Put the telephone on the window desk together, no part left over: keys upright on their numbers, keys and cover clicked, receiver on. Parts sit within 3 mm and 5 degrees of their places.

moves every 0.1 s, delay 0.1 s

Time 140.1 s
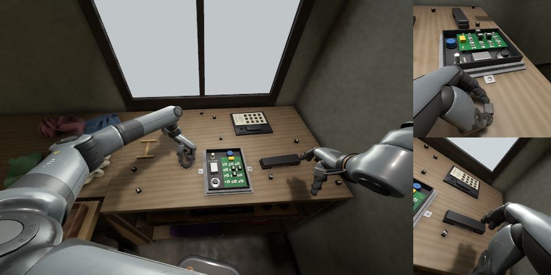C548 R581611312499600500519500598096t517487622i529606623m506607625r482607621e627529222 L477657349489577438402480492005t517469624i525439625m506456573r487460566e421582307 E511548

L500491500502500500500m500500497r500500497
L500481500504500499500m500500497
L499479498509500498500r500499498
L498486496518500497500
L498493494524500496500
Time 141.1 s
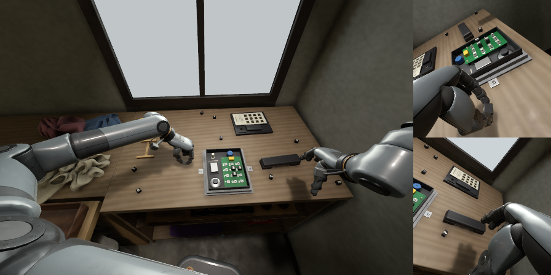C548 R581611312499600500519501598096t517487622i529606623m506607625r482607621e627529222 L476649348497600491401495484005t517469623i525439625m506456569r487459561e393572289 E511548

L499501494526499495500t501494499i500506498m500500499r500500499
L499501493526499495500i500507498m500500498
L500501493525500495500t501493499r500500498
L501502494525500495500m500500498
L500503494526500495500r500499498
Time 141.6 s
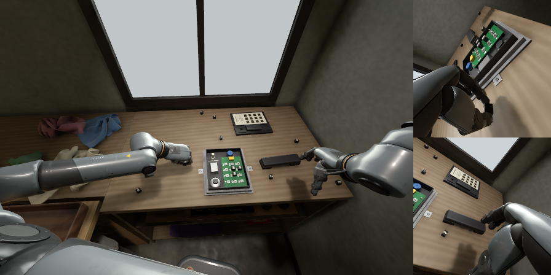C548 R581611312499600500519500598096t517487622i529606623m506607625r482607621e627529222 L476649346505592538402511486004t516469624i525439625m506456567r487459560e385577272 E511548

L498504495526499496500
L497507496525498496500
L496512497522498497500
L496513498516499498500
L498509500508499499500
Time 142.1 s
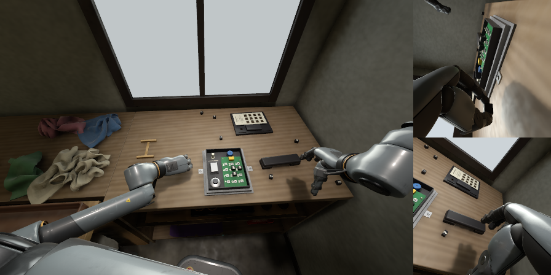C548 R581611312499600500519500598096t517487622i529606623m506607625r482607621e627529223 L476651344511568573403523493004t516468624i525439625m506456566r487458558e393599244 E511548

Lt502494498m500499499
Lt502496499i500505499m500499500r500501501
Lm500500501
Lm500501502r500501502
Lt501495499m500501502
